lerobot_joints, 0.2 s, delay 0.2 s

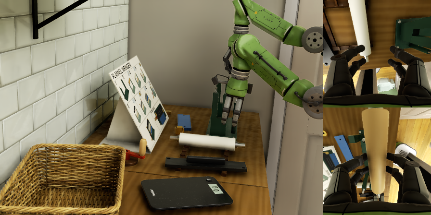R joints -10 38 62 16 114 154 -84, 629 -99 1133, 0 0 -100, -87 -49 0, 37, tips 18 -27 146, 18 26 146, -18 27 146, -18 -27 146. L joints -4 -25 83 62 123 145 -119, 491 162 1016, 14 -3 -99, 39 -91 8, 56, tips 18 36 147, 18 -36 147, -18 -36 147, -18 36 147. Torso joints 771. Base. Camera -243 1455 1442, 61 -75 -26, -77 -64 5
{"right_j1.pos": -10.3, "right_j2.pos": 37.9, "right_j3.pos": 61.7, "right_j4.pos": 15.7, "right_j5.pos": 114.2, "right_j6.pos": 154.3, "right_j7.pos": -84.4, "right_grip.pos": 29, "right_thumb_x.pos": 18.4, "right_thumb_y.pos": -26.6, "right_thumb_z.pos": 145.7, "right_index_x.pos": 18.4, "right_index_y.pos": 26.5, "right_index_z.pos": 145.7, "right_middle_x.pos": -18.4, "right_middle_y.pos": 26.6, "right_middle_z.pos": 145.9, "right_ring_x.pos": -18.4, "right_ring_y.pos": -26.5, "right_ring_z.pos": 145.9, "left_j1.pos": -4.2, "left_j2.pos": -25.2, "left_j3.pos": 83.1, "left_j4.pos": 61.8, "left_j5.pos": 123.4, "left_j6.pos": 145.1, "left_j7.pos": -119.4, "left_grip.pos": 45, "left_thumb_x.pos": 18.4, "left_thumb_y.pos": 36.3, "left_thumb_z.pos": 146.6, "left_index_x.pos": 18.4, "left_index_y.pos": -36.0, "left_index_z.pos": 146.5, "left_middle_x.pos": -18.4, "left_middle_y.pos": -36.0, "left_middle_z.pos": 146.5, "left_ring_x.pos": -18.4, "left_ring_y.pos": 36.0, "left_ring_z.pos": 146.5, "t1.pos": 771.2, "forward.pos": 0.0, "left.pos": 0.0, "turn_left.pos": 0.0}

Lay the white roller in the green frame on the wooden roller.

{"right_j1.pos": -10.3, "right_j2.pos": 37.7, "right_j3.pos": 62.4, "right_j4.pos": 15.4, "right_j5.pos": 114.0, "right_j6.pos": 154.6, "right_j7.pos": -84.6, "right_grip.pos": 18, "right_thumb_x.pos": 18.4, "right_thumb_y.pos": -0.3, "right_thumb_z.pos": 135.2, "right_index_x.pos": 18.4, "right_index_y.pos": -10.3, "right_index_z.pos": 128.5, "right_middle_x.pos": -18.4, "right_middle_y.pos": -11.2, "right_middle_z.pos": 128.2, "right_ring_x.pos": -18.4, "right_ring_y.pos": 11.1, "right_ring_z.pos": 128.3, "left_j1.pos": 3.8, "left_j2.pos": -7.9, "left_j3.pos": 76.4, "left_j4.pos": 44.4, "left_j5.pos": 122.6, "left_j6.pos": 144.9, "left_j7.pos": -122.4, "left_grip.pos": 45, "left_thumb_x.pos": 18.4, "left_thumb_y.pos": 36.9, "left_thumb_z.pos": 146.7, "left_index_x.pos": 18.4, "left_index_y.pos": -36.3, "left_index_z.pos": 146.5, "left_middle_x.pos": -18.4, "left_middle_y.pos": -36.3, "left_middle_z.pos": 146.5, "left_ring_x.pos": -18.4, "left_ring_y.pos": 36.3, "left_ring_z.pos": 146.5, "t1.pos": 771.3, "forward.pos": 0.0, "left.pos": -0.1, "turn_left.pos": 0.0}
